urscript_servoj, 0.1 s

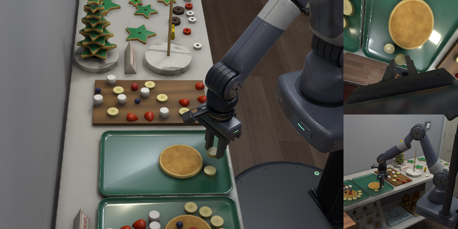R joints -19 37 91 0 52 -1, 476 143 50, -1 0 -100, 34 -94 0, 29. Torso joints 505. Base. Camera 987 1022 1081, -30 -68 -68, -93 36 5
servoj([-0.3315, 0.6539, 1.5955, -0.0015, 0.8990, -0.0113])
rq_move(188)
set_torso([0.505])
set_base([0.000, 0.000, 0.0000])

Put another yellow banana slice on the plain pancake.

servoj([-0.3315, 0.6779, 1.6041, -0.0016, 0.8666, -0.0110])
